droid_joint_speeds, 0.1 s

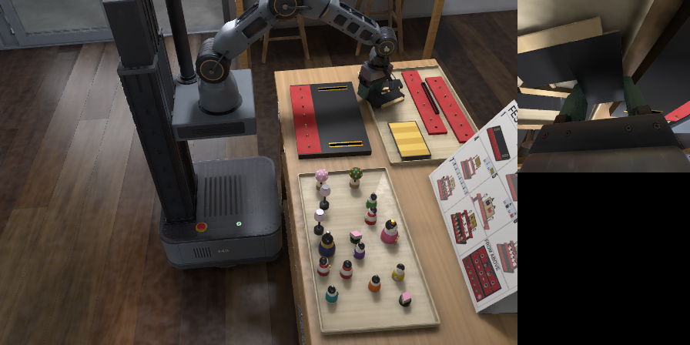R joints 7 43 79 1 65 54, 576 -62 34, -12 3 -99, -88 -47 9, 57. Torso joints 349. Base. Camera 170 -1308 962, 0 70 -72, 100 -6 -6

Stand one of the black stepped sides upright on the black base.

[0.00, -0.07, 0.02, 0.00, 0.06, 0.00, 0.50, 0.000, 0.000, 0.000, 0.00]
